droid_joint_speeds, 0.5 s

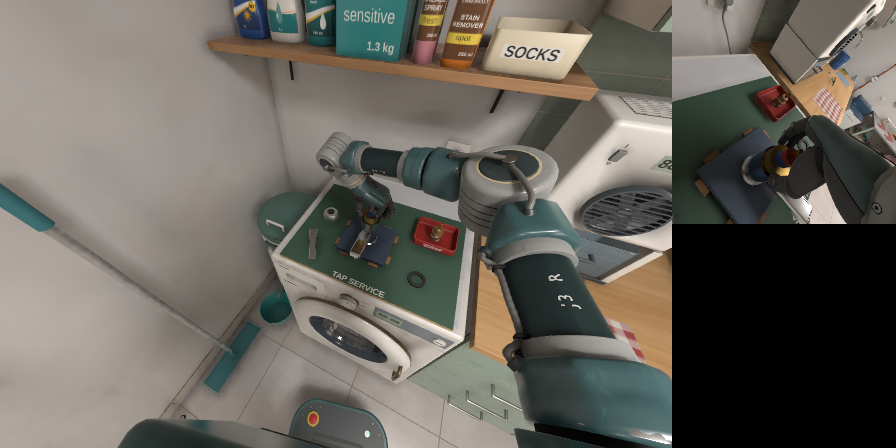R joints 95 1 -108 64 -98 106 -36, 600 5 134, 0 1 -100, 10 -100 -1, 44, tips 15 17 125, 23 76 126, 6 76 125, -10 43 56, -22 42 51. Torso joints 743. Base. Head 12 48. Camera 132 15 602, 65 13 -75, 20 -98 0

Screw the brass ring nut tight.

[0.17, 0.56, -0.13, 0.98, -0.68, -0.98, -1.30, 0.40, -0.001, -0.016, 0.000, 0.000, 0.013, 0.000, 0.000, 0.012, 0.000, 0.000, -0.004, 0.012, -0.001, -0.001, 0.005, 0.002, 0.000, 0.000, 0.000, 0.00, 0.00]
